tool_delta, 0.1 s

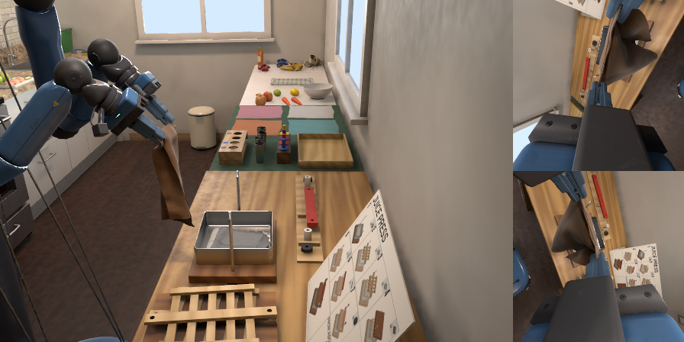R -240 341 1015, 65 70 30, 76 -64 -14, 2. L -237 339 1135, 66 75 -9, -75 66 0, 3. Base. Camera 709, -1 40 92, 100 3 0

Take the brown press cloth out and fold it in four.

R498501499500500500498 L500500500500500500497 B500500500
